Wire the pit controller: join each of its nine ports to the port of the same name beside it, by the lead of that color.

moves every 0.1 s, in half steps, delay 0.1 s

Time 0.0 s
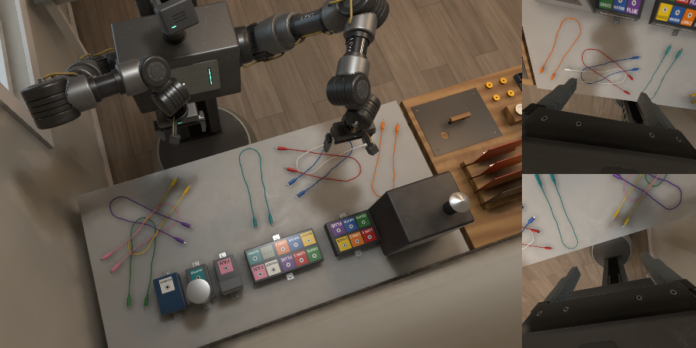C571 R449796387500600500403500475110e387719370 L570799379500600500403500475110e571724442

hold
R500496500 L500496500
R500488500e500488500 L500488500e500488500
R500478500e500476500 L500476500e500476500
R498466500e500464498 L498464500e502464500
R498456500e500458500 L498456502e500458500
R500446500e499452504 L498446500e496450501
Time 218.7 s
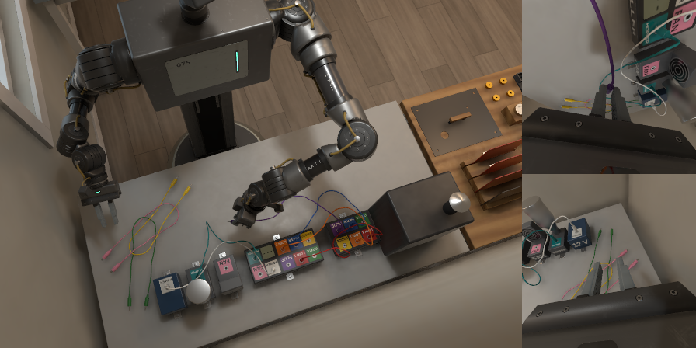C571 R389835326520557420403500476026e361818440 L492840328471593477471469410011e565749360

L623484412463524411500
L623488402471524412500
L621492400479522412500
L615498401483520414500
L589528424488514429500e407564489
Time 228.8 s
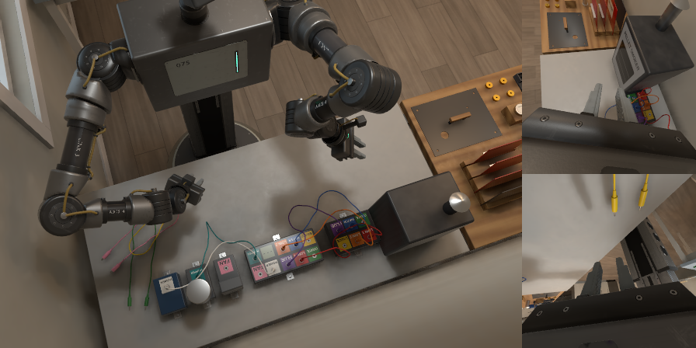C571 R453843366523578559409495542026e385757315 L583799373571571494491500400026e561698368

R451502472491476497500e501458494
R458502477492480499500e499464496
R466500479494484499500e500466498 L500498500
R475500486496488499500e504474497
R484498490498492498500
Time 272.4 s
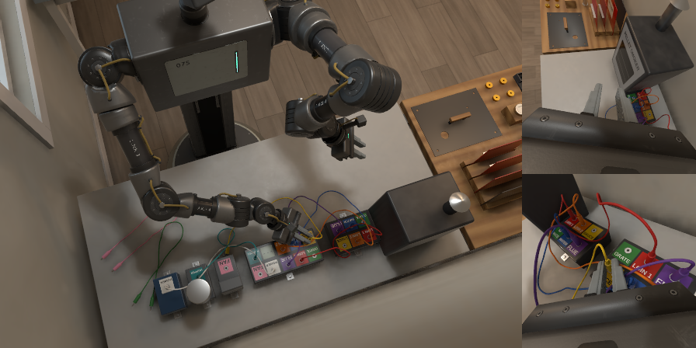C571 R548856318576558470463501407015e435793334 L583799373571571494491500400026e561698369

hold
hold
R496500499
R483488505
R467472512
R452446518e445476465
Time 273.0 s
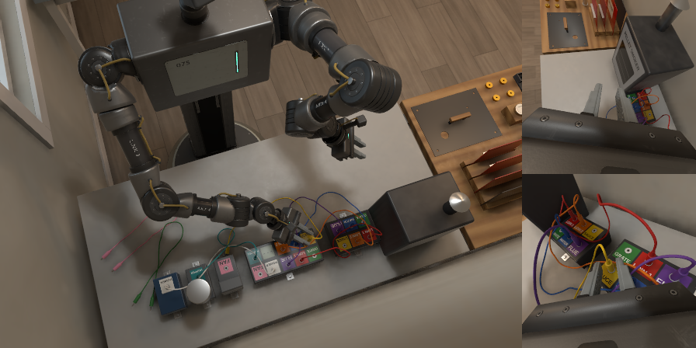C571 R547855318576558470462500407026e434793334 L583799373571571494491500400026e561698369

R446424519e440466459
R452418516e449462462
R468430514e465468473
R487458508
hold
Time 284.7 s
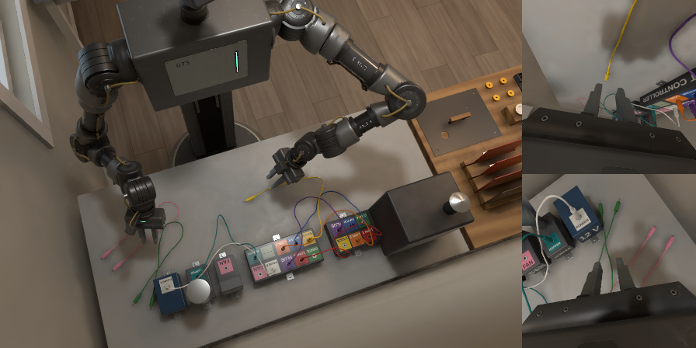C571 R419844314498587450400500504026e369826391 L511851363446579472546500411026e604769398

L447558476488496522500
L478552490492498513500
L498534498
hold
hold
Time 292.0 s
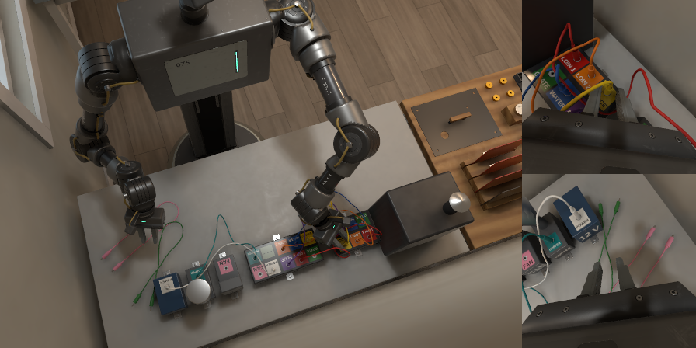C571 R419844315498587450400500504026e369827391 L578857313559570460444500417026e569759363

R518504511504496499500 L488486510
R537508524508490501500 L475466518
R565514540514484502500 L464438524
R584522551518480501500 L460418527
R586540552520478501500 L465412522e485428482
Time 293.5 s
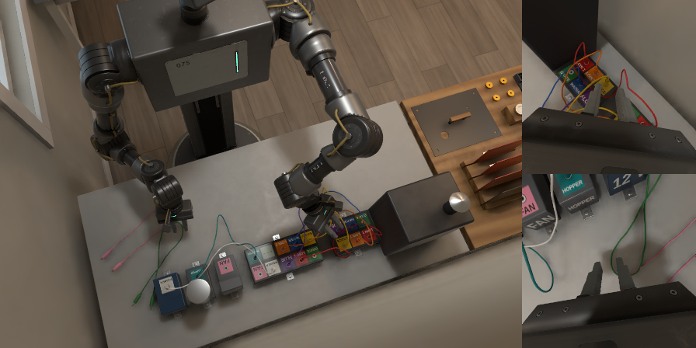C571 R440859327506594466401500484026e383832396 L568836320559570460444500417026e565743359

R500536500
R500548502
R500548500
R500542500
R500530500
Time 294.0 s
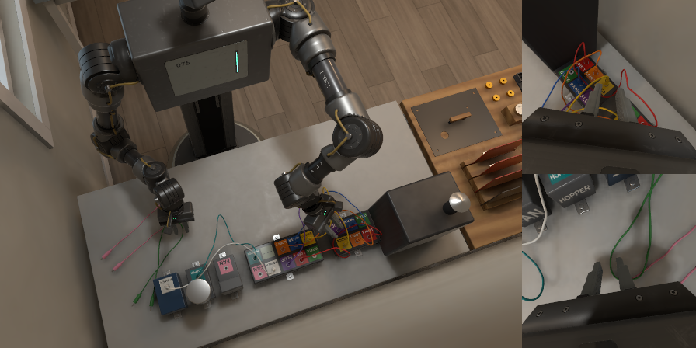C571 R440868327506594466401500484026e383832399 L568836320559570460444500417026e565743359

R500516500
hold
hold
R500498502500500500474
hold
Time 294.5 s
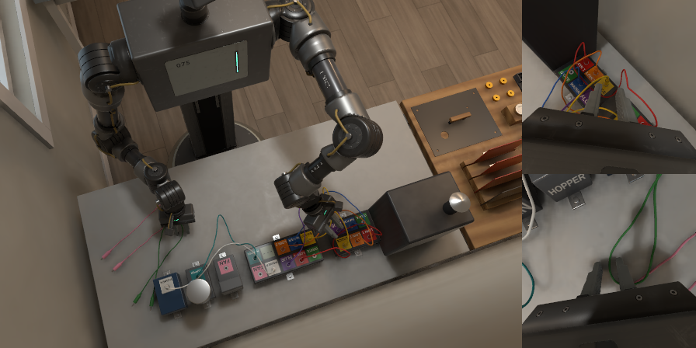C571 R440871327506594466401500484026e383832400 L568836320559570460444500417026e565743359

hold
hold
hold
hold
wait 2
R503482504500498500506
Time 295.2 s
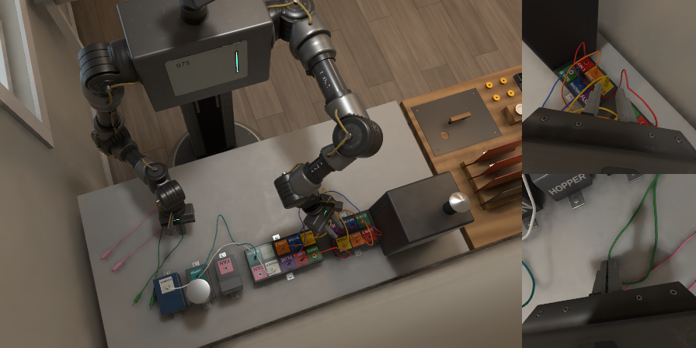C571 R440871327506594466401500484001e383832400 L568836320559570460444500417026e565743359

R510468512500494500500
R524470533502486502500
R535486551502478502500
R543496562502472502500
R545500565502472502500
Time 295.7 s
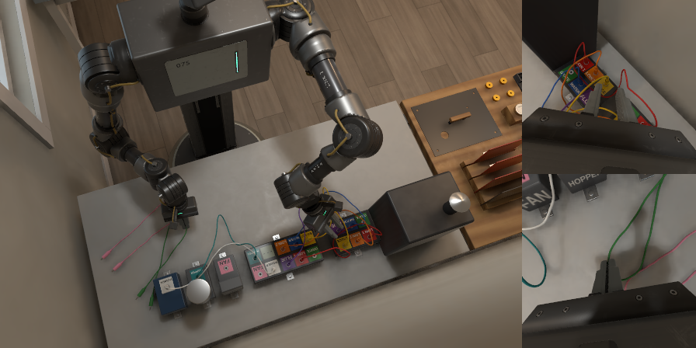C571 R445866334508594468404500473002e381832399 L568837320559570460444500417026e565743359

R548500567504472499500
R545500565504472499500
R548500567502470500500
R545500565500472500500
R549498565502472500500
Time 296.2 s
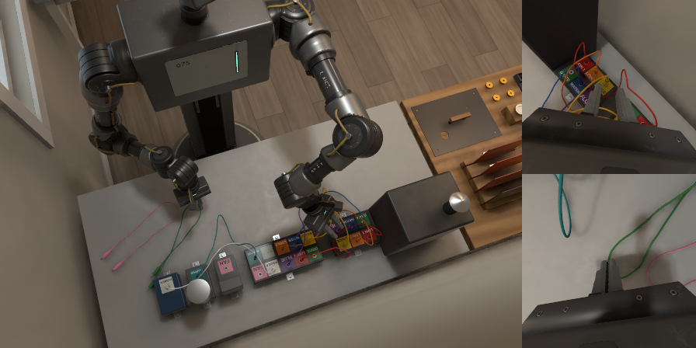C571 R456866349515595472412499453002e381832400 L568836320559570460444500417026e565743359

R548500559502474500500
R533500539
R513500516500494498500
hold
R500500500
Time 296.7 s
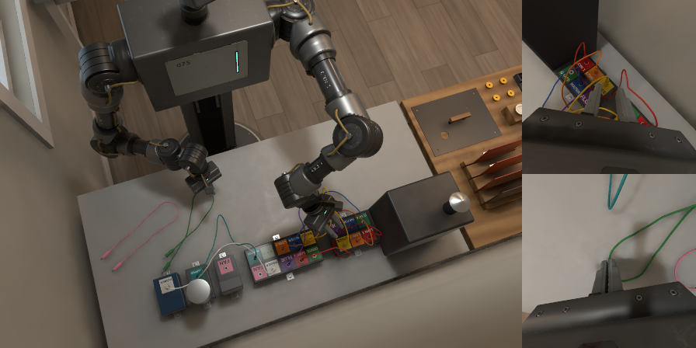C571 R465866360520595475421500439002e382832399 L568837320559570460444500417026e565743359

hold
hold
R522500523500490500500
R542500546500480500500
R554500558500474500500
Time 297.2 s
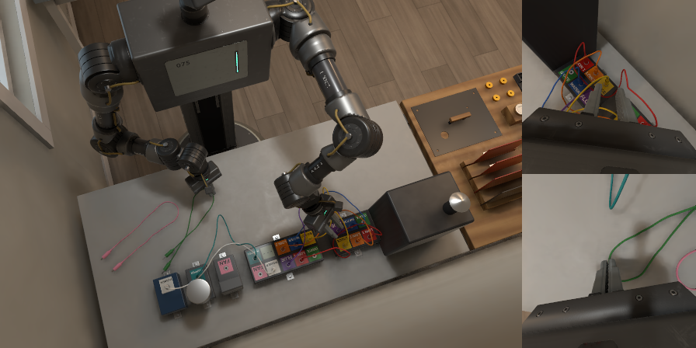C571 R468866363521595476424500435002e384832397 L568836320559570460444500417026e565743359

R554500558500474498500
R554500558500474498500
R555500560500474498500
R557500559500474498500
R552504556500476498500
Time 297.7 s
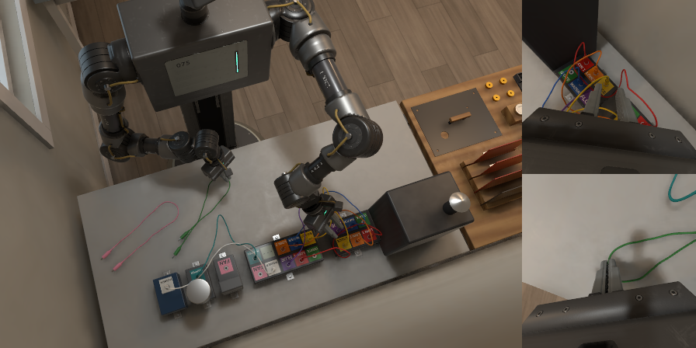C571 R481866377527594480440500420002e393833394 L568836320559570460444500417026e565743359

R537518538500482498500
R520530523500490498500
R507524507
R500510502
hold
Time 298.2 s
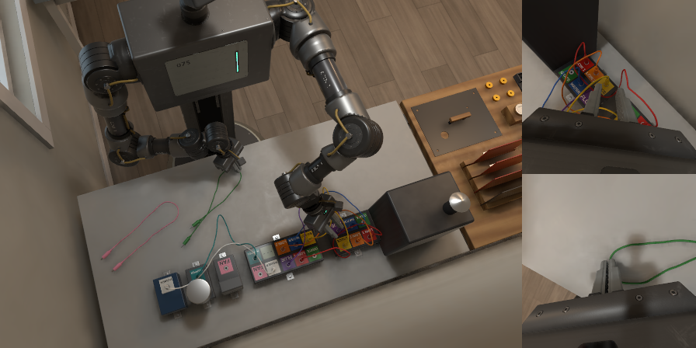C571 R488871384530594482449500414002e396833390 L568837320559570460444500417026e565743359

hold
hold
hold
R500500498500500500524
hold
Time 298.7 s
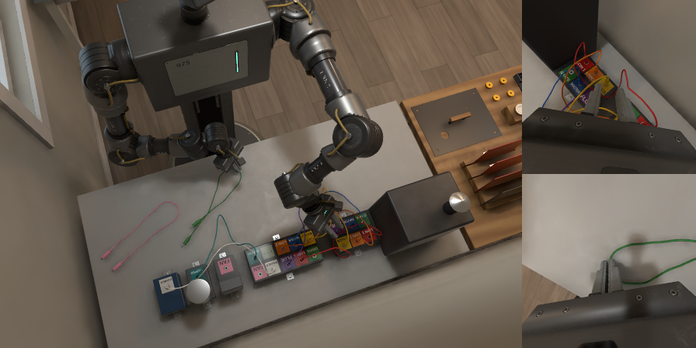C571 R488871384530594483449500414002e395833390 L568836320559570460444500417026e565743359

hold
hold
hold
hold
R498486500
R500456500
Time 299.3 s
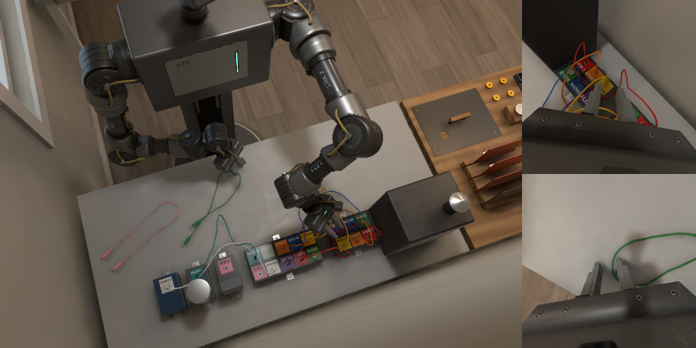C571 R488871384530594483449500414026e395833391 L568836320559570460444500417026e565743359

R500432502
R500426502
R500442500
R500468498
hold
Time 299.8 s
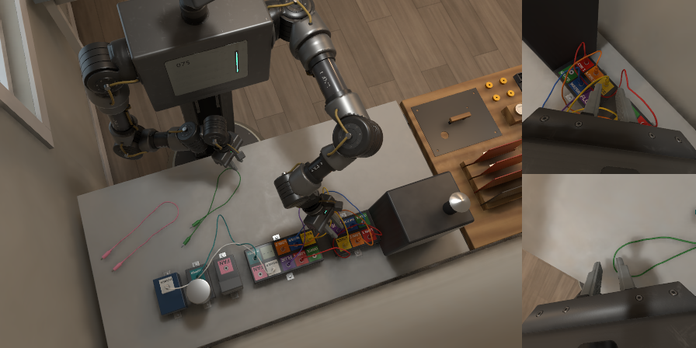C571 R488856384530594483449500414026e400834397 L568836320559570460444500417026e565743359

R500500500
hold
hold
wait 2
R502500500
hold
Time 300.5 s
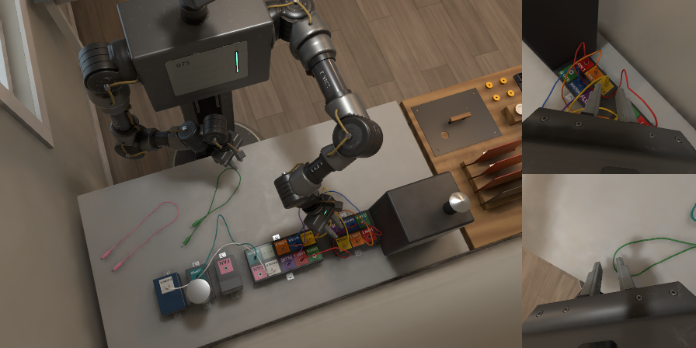C571 R488856384530594483449500414026e400834397 L568836320559570460444500417026e565743359

hold
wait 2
R500500498502502498500
R503500493503506493500
R504498485504510489500e488500522
R504498477505514483500e482500536
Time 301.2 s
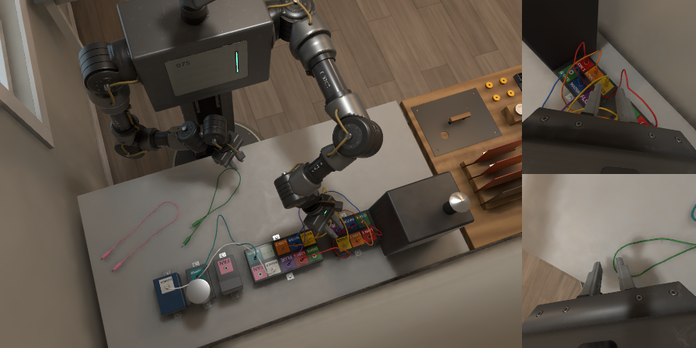C571 R489856383532593483447503415026e399834399 L568836320559570460444500417026e565743359

R501498467507520479500e475500545
R493498457506524475500e470500548
R482496444505528471500e463496555
R470498432501532469500e457494560
R453498423497538470500e454488563
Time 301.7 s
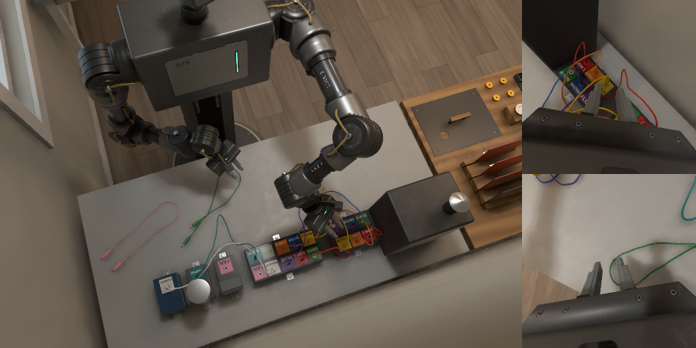C571 R487855373547586480434519428026e392834414 L568837320559570460444500417026e565743359

R428498413493540471500e448484566
R405498406487540474500e443476570
R379498407482540479500e442470579
R359492412477540484500e446464588
R341484421472538489500e449458592
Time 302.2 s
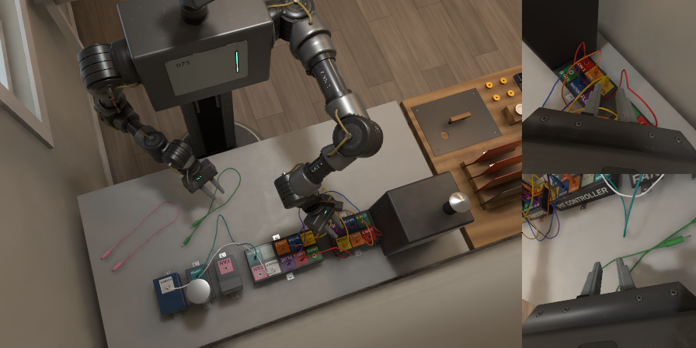C571 R465855352554571456419531450026e379828431 L568837320559570460444500417026e565743359

R331476435468536493500e452452589 L500498502
R327466448465532498500e454448587
R331458461464526504500e459446580
R340450474465520508500e463444571
R353444484467516512500e468444564
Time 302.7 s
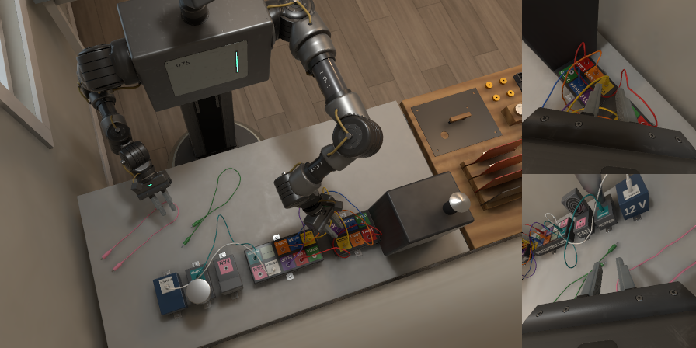C571 R424847338541553426409522465026e366815450 L568836320559570460444500417026e565742359

R369440492470512513500e473448555
R392440498472508513500e477454546
R413448502476504512500e480460538
R432456503481504509500e485466529
R452466504487502506500e491476522
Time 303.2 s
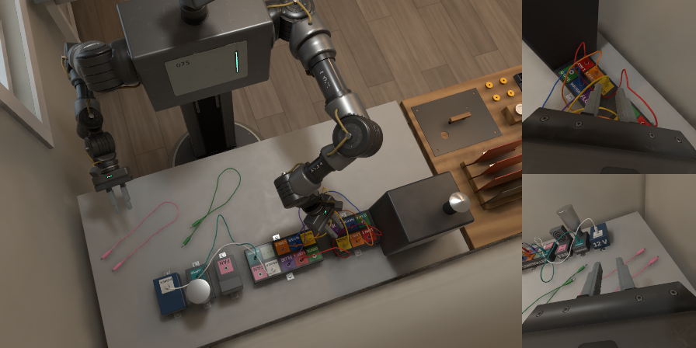C571 R395833338531538413405504468026e359803460 L568836320559570460444500417026e565742359

R472478503493500505500
R488488502496500503500
hold
hold
L476504504495498509500e491492495
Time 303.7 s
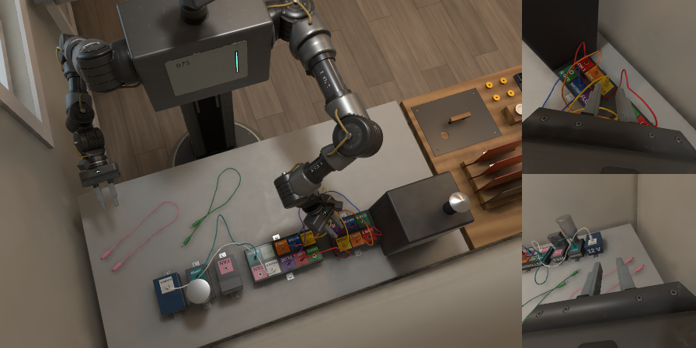C571 R390829338529534411405500469026e358801462 L568836320559570460444500417026e565742359

L447508509490494522500e485484494
L409512513482488536500e482490491
L381516518477482546500e487506492
L366520521477480555500e489516496
L362520523477478559500
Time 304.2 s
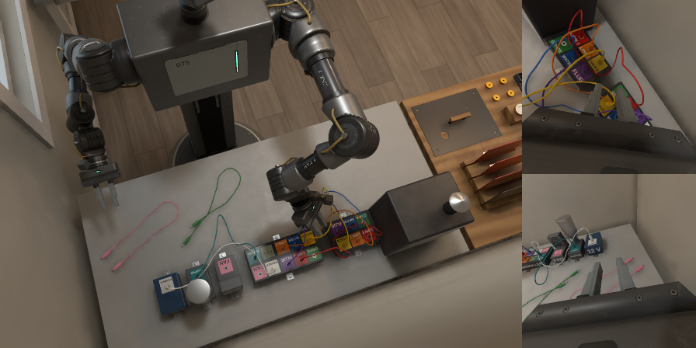C571 R390829338529534411405500469026e358801462 L549839323543578455456475414026e561742358

L360518522480476560500
L362518521484476562500
L362518521488476561500
L362518523492476562500e500562510
L362518523496476563500e502570514
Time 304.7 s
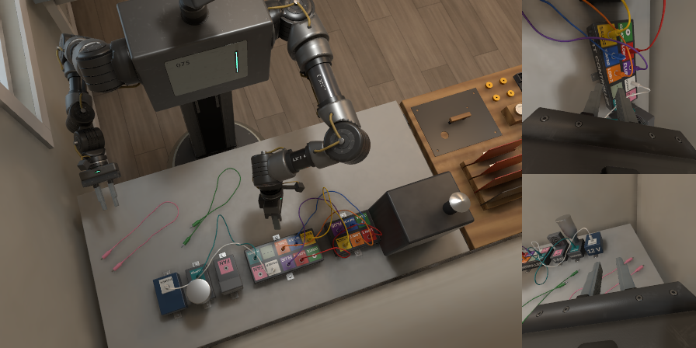C571 R390829338529534411405500469026e358801462 L514844329510585449494449414026e559753358

L364518523498474563500e503576516
L366518523502476562500
L362518523506476562500
L366518521510478561500
L366520523513478563500
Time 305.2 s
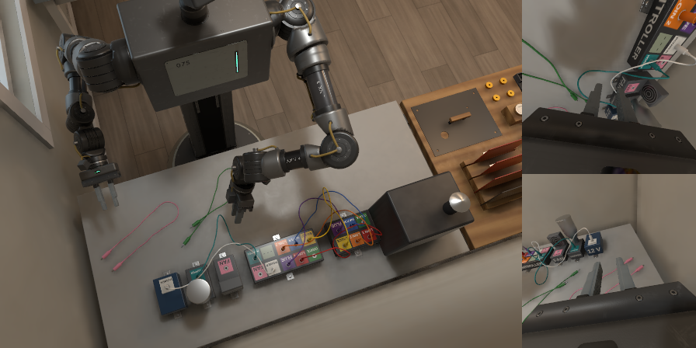C571 R390829338529534411405500469026e358801462 L480848335476583450539461417026e557772363

L382534520517478562500
L399548517518480558500
L442554508514486544500
L476552502509492531500
L500534500
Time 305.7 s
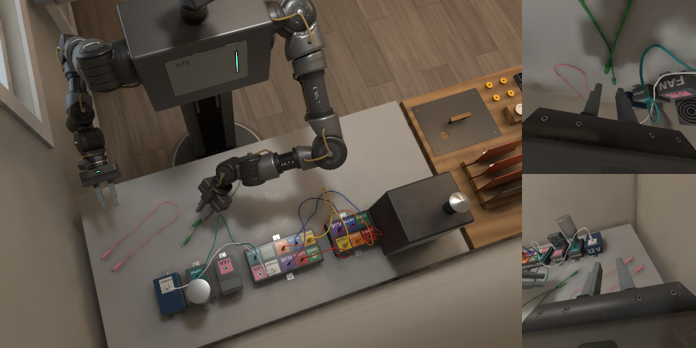C571 R390829338529534411405500469026e358801462 L456857339450573454562494422026e556790371

L504514499501500506500
hold
L500502500
hold
hold
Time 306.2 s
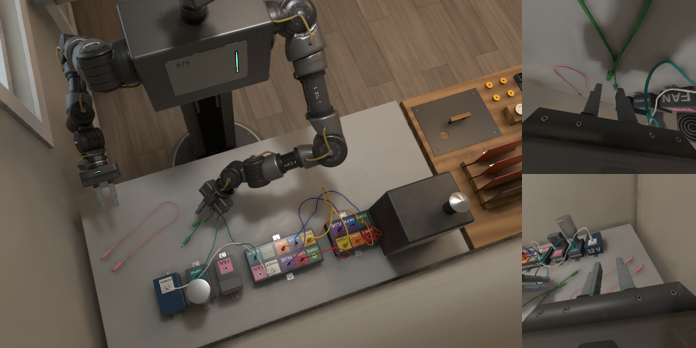C571 R390829338529534411405500469026e358801462 L456861339445570455564500423026e558794375

L488520490
L475540482500502500500
L472548480
L481540483
L490524491
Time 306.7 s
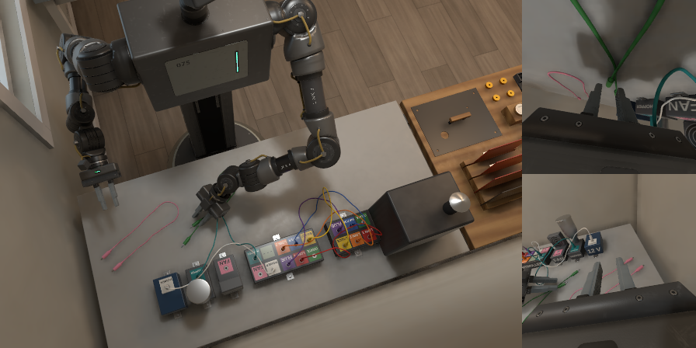C571 R390829338529534411405500469026e358801462 L452867336445570455563500422026e552797375

hold
hold
L502500500500500500474
hold
hold
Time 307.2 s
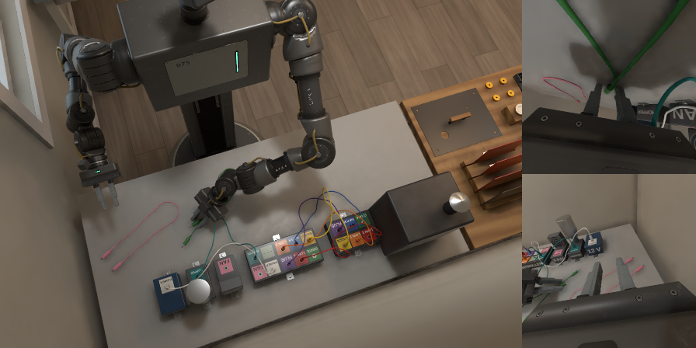C571 R390829338529534411405500469026e358801462 L451870335445570455563500422026e550799375

R500500500
hold
hold
hold
L500506502
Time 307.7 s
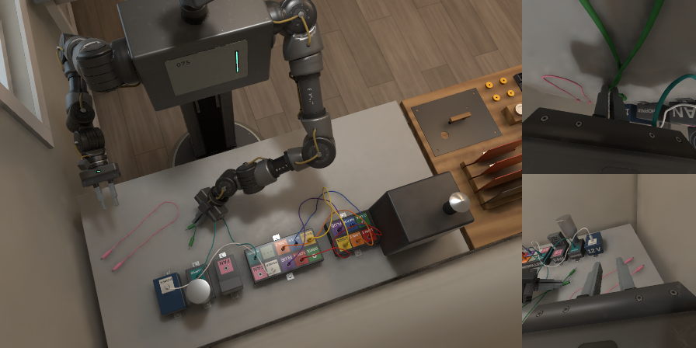C571 R390829338529534411405500469026e358801462 L451870335445570455563500422005e550798375

hold
hold
hold
L500506502502500498521
hold
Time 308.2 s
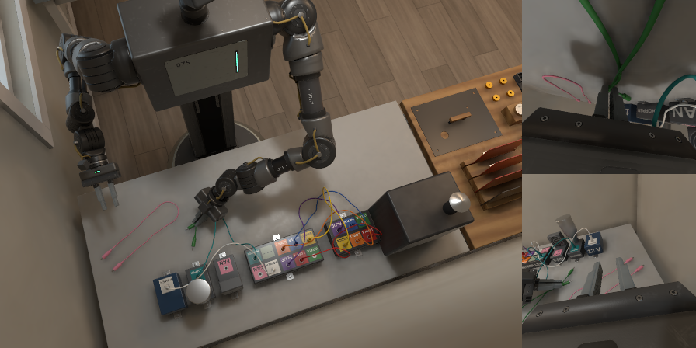C571 R390829338529534411405500469026e358801462 L451870335445570455563500422005e550798375

hold
hold
hold
hold
L504488501
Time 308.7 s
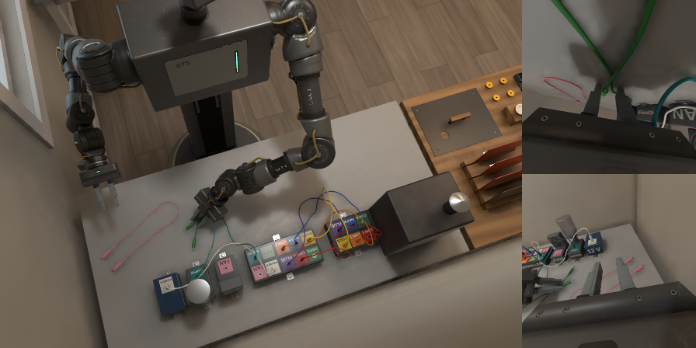C571 R390829338529534411405500469026e358801462 L451870335445571455563500422026e550798375

L509470507e516480489
L518456513
L526456524
L526468522
L514484514
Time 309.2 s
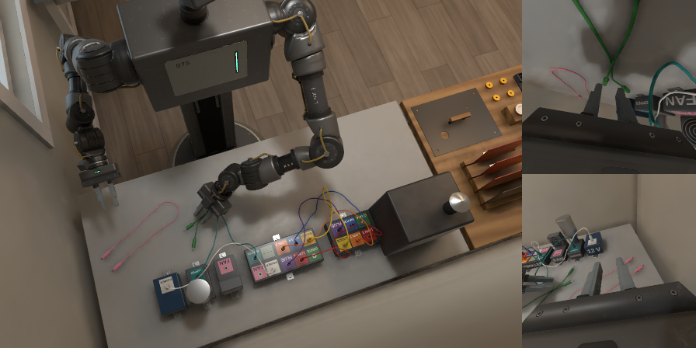C571 R390829338529534411405500469026e358801462 L456862338445571455563500422026e557794374

hold
hold
hold
L480510487
L460520476500502500500
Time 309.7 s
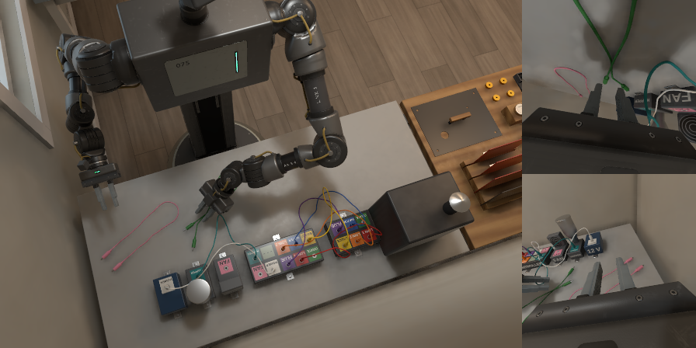C571 R390829338529534411405500469026e358801462 L455862338445571455563500422026e556794374

L449528472
L451532474500502500500
L466534481
L484530490
L497518496
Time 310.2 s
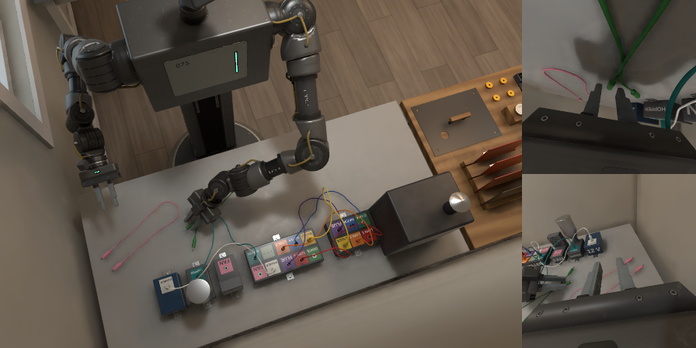C571 R390829338529534411405500469026e358801462 L446870333445571456562500421026e544797373

hold
hold
L500500500500500500474
hold
hold
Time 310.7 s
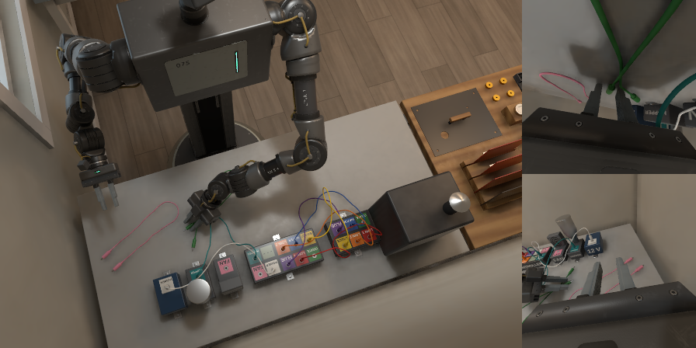C571 R390829338529534411405500469026e358801462 L445870332445571456562500421019e544798373

hold
hold
hold
L500476500
L502448502
L515420508505492503500
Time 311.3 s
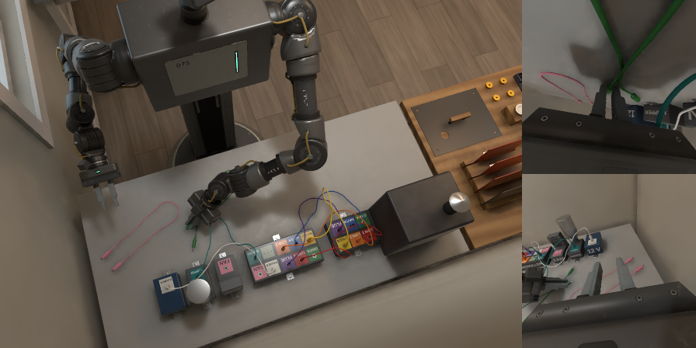C571 R390829338529534411405500469026e358801462 L445867332445571456562500422011e545796372

L531412517514480510500
L563422536526460520500
L592440551535444529500
L617456566542432535500
L623466569543426539500e613518582
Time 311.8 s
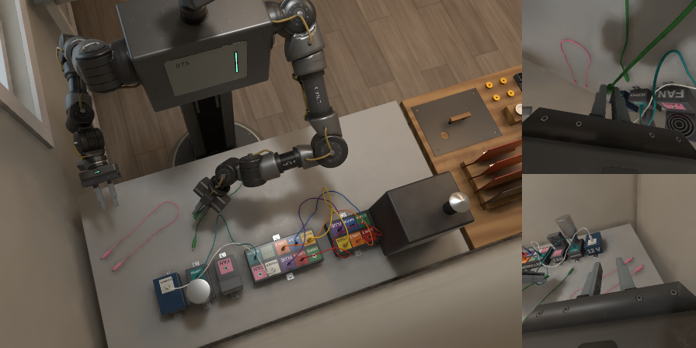C571 R390829338529534411405500469026e358801462 L460849340448571453580523445011e565795379

L625470570543422541500e613512591
L623472567544422543500e607502594
L619476555542424544500e601490593
L618480537540424544500e594474586
L613482511538422546500e584462575
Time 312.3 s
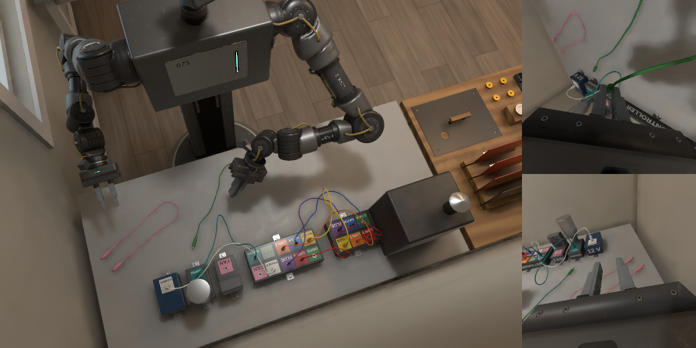C571 R390829338529534411405500469026e358801462 L490842355454572447578561516011e591794401

L610486490539422548500
L603488460537424549500
L601490436535424549500
L595494415533424549500
L593496403531422550500
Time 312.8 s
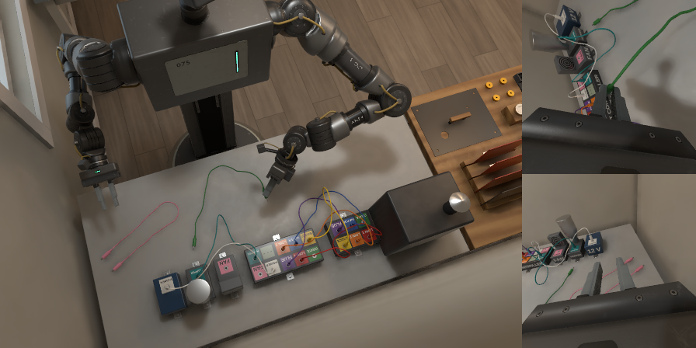C571 R390829338529534411405500469026e358801462 L514839350461572443526569568011e604784411

L590496398529422552500
L590494396529422552500e506476485
L590494396527424552500e499482480
L588496394525424553500e494490477
L582504399523426553500
